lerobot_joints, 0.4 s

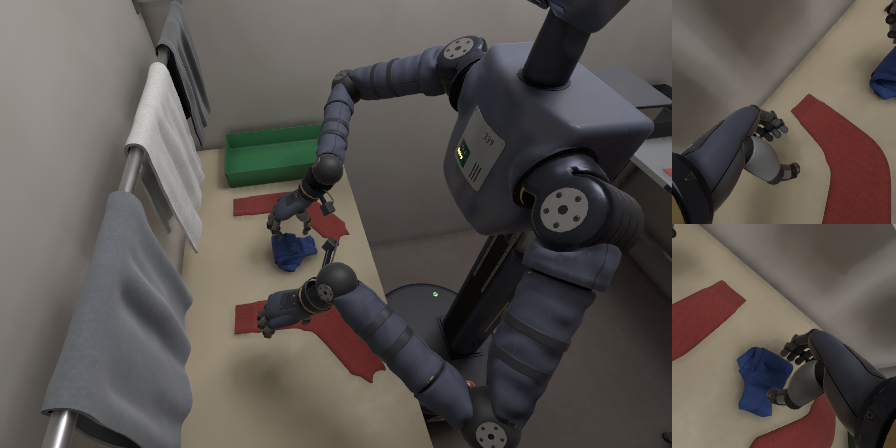R joints 59 40 -87 115 25 -74 79, 495 -109 895, 0 1 -100, 100 5 0, 55, tips 15 12 124, 21 82 125, 4 82 126, -13 82 122, -28 86 110. L joints 29 37 -44 114 25 -77 38, 515 150 914, 0 0 -100, -98 21 0, 52, tips 15 -13 124, 21 -80 125, 4 -80 125, -13 -81 122, -27 -82 109. Torso joints 766. Base. Camera 463 497 1636, -9 -64 -76, -99 14 0
{"right_j1.pos": 58.8, "right_j2.pos": 40.5, "right_j3.pos": -87.1, "right_j4.pos": 114.9, "right_j5.pos": 24.7, "right_j6.pos": -74.4, "right_j7.pos": 79.2, "right_grip.pos": 58, "right_thumb_x.pos": 14.8, "right_thumb_y.pos": 11.6, "right_thumb_z.pos": 124.3, "right_index_x.pos": 20.6, "right_index_y.pos": 81.9, "right_index_z.pos": 125.3, "right_middle_x.pos": 3.8, "right_middle_y.pos": 81.7, "right_middle_z.pos": 125.5, "right_ring_x.pos": -12.7, "right_ring_y.pos": 82.5, "right_ring_z.pos": 122.1, "right_little_x.pos": -27.5, "right_little_y.pos": 85.9, "right_little_z.pos": 109.6, "left_j1.pos": 29.1, "left_j2.pos": 37.1, "left_j3.pos": -43.5, "left_j4.pos": 114.1, "left_j5.pos": 25.4, "left_j6.pos": -76.6, "left_j7.pos": 38.5, "left_grip.pos": 54, "left_thumb_x.pos": 15.2, "left_thumb_y.pos": -13.4, "left_thumb_z.pos": 124.4, "left_index_x.pos": 21.0, "left_index_y.pos": -80.5, "left_index_z.pos": 125.5, "left_middle_x.pos": 3.7, "left_middle_y.pos": -80.0, "left_middle_z.pos": 125.3, "left_ring_x.pos": -12.6, "left_ring_y.pos": -80.6, "left_ring_z.pos": 122.0, "left_little_x.pos": -27.4, "left_little_y.pos": -82.4, "left_little_z.pos": 108.9, "t1.pos": 765.7, "forward.pos": 0.0, "left.pos": 0.0, "turn_left.pos": 0.0}

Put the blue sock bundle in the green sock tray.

{"right_j1.pos": 58.5, "right_j2.pos": 39.3, "right_j3.pos": -87.2, "right_j4.pos": 112.3, "right_j5.pos": 24.4, "right_j6.pos": -73.1, "right_j7.pos": 78.7, "right_grip.pos": 100, "right_thumb_x.pos": 14.7, "right_thumb_y.pos": -11.9, "right_thumb_z.pos": 123.5, "right_index_x.pos": 20.7, "right_index_y.pos": 103.1, "right_index_z.pos": 124.8, "right_middle_x.pos": 3.7, "right_middle_y.pos": 106.7, "right_middle_z.pos": 125.7, "right_ring_x.pos": -12.7, "right_ring_y.pos": 106.6, "right_ring_z.pos": 121.4, "right_little_x.pos": -27.7, "right_little_y.pos": 103.8, "right_little_z.pos": 102.7, "left_j1.pos": 29.1, "left_j2.pos": 37.1, "left_j3.pos": -43.5, "left_j4.pos": 114.1, "left_j5.pos": 25.4, "left_j6.pos": -76.6, "left_j7.pos": 38.5, "left_grip.pos": 54, "left_thumb_x.pos": 15.3, "left_thumb_y.pos": -13.7, "left_thumb_z.pos": 124.3, "left_index_x.pos": 21.0, "left_index_y.pos": -80.6, "left_index_z.pos": 125.5, "left_middle_x.pos": 3.8, "left_middle_y.pos": -80.1, "left_middle_z.pos": 125.3, "left_ring_x.pos": -12.7, "left_ring_y.pos": -80.8, "left_ring_z.pos": 122.0, "left_little_x.pos": -27.2, "left_little_y.pos": -81.7, "left_little_z.pos": 108.7, "t1.pos": 765.7, "forward.pos": 0.0, "left.pos": 0.0, "turn_left.pos": 0.0}
